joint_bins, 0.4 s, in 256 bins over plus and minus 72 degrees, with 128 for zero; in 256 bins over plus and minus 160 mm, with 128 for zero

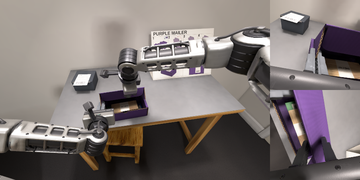R joints 91 20 -102 93 69 -71 -15, 514 -38 914, 36 2 -93, 93 5 36, 31. L joints 66 27 -113 109 -16 -88 112, 494 83 867, 95 2 -30, 2 -100 -1, 3. Torso joints 417. Base. Camera 122 -12 1294, 72 -11 -69, -15 -99 0

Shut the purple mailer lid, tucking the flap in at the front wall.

128 128 128 128 128 128 128 70 128 128 128 128 128 128 128 69 128 128 128 128
